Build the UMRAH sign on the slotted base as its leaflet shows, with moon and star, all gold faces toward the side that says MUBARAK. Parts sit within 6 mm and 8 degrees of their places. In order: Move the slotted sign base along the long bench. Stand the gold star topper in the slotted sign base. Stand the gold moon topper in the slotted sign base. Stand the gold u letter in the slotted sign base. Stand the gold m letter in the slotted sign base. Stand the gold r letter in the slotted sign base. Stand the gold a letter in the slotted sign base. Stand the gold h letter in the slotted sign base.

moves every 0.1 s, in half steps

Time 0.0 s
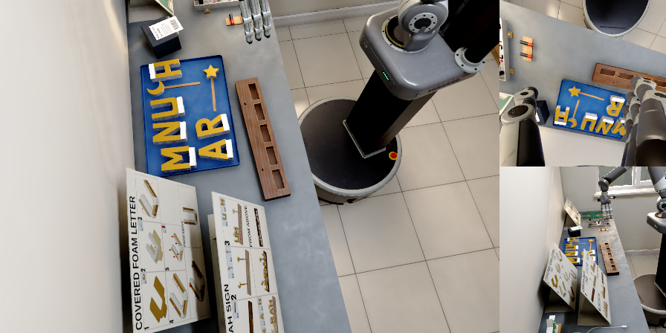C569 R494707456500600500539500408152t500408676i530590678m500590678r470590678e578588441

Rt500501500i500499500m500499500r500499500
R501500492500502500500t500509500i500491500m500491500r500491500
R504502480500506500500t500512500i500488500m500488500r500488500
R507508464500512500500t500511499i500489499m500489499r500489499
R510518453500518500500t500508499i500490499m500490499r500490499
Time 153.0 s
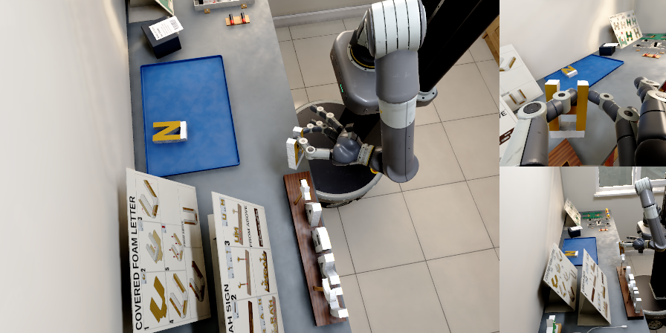C569 R539731360411523540545523586014t500480675i530596676m500517678r470595676e568629368

R531504477515468508500
R529504475515468508500
R528506473513468508500
R526508472514468510500e542520473
R523510466514468510500e540522474
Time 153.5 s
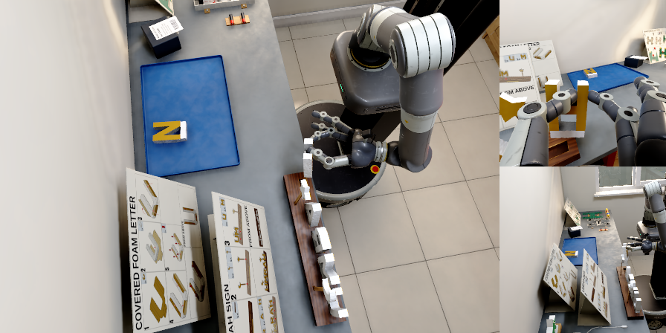C569 R546732353402513516518513598014t500480675i530596676m500517678r470595676e581633360

R519514463514468510500
R514518461514470510500
R506526463509474509500
R499534464507478507500
R492538473507484505500
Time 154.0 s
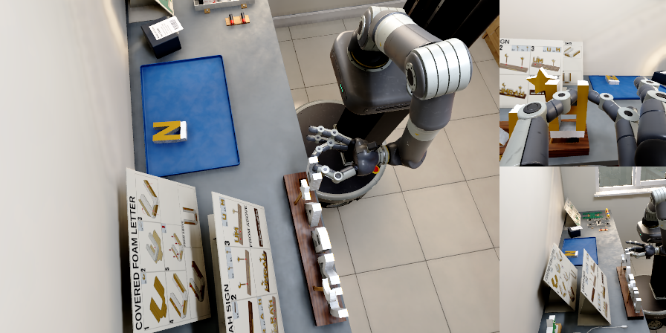C569 R549738341401503488488501599014t500480675i530596676m500517678r470595676e591641353

R487538484505492503500
R489530492500496502500e493532479
R491520497
R496510501
hold
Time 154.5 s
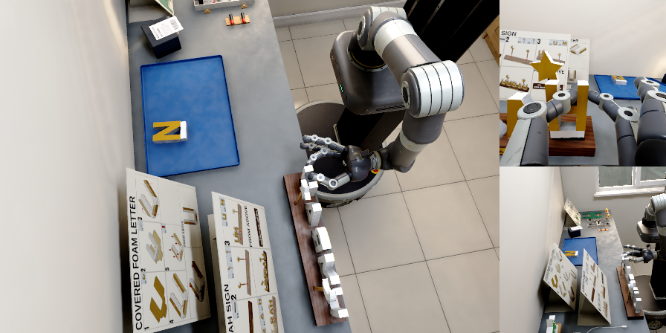C569 R547745338401501484484499599014t500480675i530596676m500517678r470595676e591649348

R500500500
hold
hold
R500504502498500502500
R500510502499502506500
R502514500499502508500
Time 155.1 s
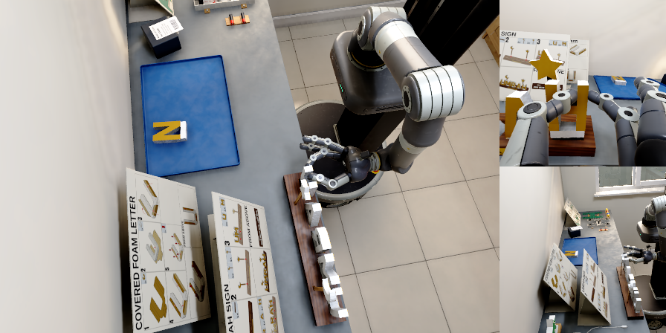C569 R547747338401498485485499599014t500480675i530596676m500517678r470595676e592651346

R502514500497502507500e526526486
R500512500e523518492
R500512500e516510496
R500510500
R500506502
